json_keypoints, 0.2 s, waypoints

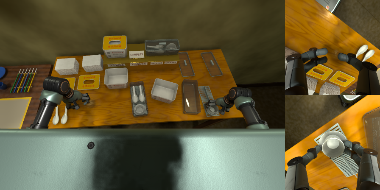R 374 -485 45, 2 -1 -100, 43 90 0, 62, tips 0 -40 146, 12 39 146, -12 39 147. L 364 360 148, 0 1 -100, -55 84 0, 23, tips 0 21 130, 12 -19 131, -12 -19 131. Base. Head 0 65. Camera 113 0 834, 42 0 -91, 0 -100 0
{"right": {"points": [372.1, -484.4, 164.6, 356.7, -522.5, 44.6, 391.9, -448.3, 44.7], "thumb": [0.0, -40.2, 145.6], "index": [11.5, 38.7, 146.3], "middle": [-11.5, 39.2, 146.7]}, "left": {"points": [364.0, 359.6, 267.6, 352.5, 378.1, 147.6, 375.9, 342.4, 147.5], "thumb": [0.0, 20.8, 130.1], "index": [11.5, -19.0, 131.0], "middle": [-11.5, -19.1, 131.0]}, "base": [0.0, 0.0, 0.000], "head": [0.000, 1.140]}

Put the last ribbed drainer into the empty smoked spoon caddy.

{"right": {"points": [372.1, -484.6, 177.7, 357.6, -520.7, 57.7, 390.9, -450.5, 57.7], "thumb": [0.0, -36.2, 145.6], "index": [11.5, 34.7, 146.3], "middle": [-11.5, 35.3, 146.7]}, "left": {"points": [364.2, 359.6, 267.5, 352.8, 378.1, 147.6, 376.1, 342.5, 147.4], "thumb": [0.0, 21.6, 130.1], "index": [11.5, -19.1, 130.9], "middle": [-11.5, -19.5, 130.9]}, "base": [0.0, 0.2, 0.000]}
